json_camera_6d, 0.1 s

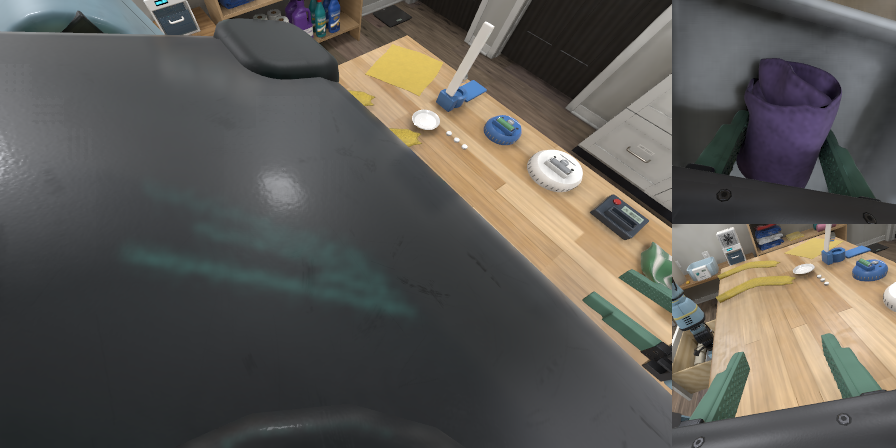R 405 97 342, -40 -64 66, 91 -37 19, 68. L -226 41 981, 1 40 92, -57 -75 33, 63. Base. Head 55 66. Camera 1369, 0 -41 -91
{"right": {"position": [0.405, 0.097, 0.342], "rotation": [-0.128, -0.673, -0.728, 0.909, -0.373, 0.185], "gripper": 0.068}, "left": {"position": [-0.226, 0.041, 0.981], "rotation": [-0.820, 0.527, -0.223, -0.572, -0.752, 0.328], "gripper": 0.063}, "base": [0.000, 0.000, 0.000], "head": [0.958, 1.151]}

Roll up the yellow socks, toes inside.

{"right": {"position": [0.405, 0.097, 0.342], "rotation": [-0.128, -0.674, -0.728, 0.909, -0.373, 0.186], "gripper": 0.068}, "left": {"position": [-0.226, 0.041, 0.980], "rotation": [-0.820, 0.527, -0.224, -0.572, -0.751, 0.330], "gripper": 0.082}, "base": [0.000, 0.000, 0.000], "head": [0.958, 1.151]}
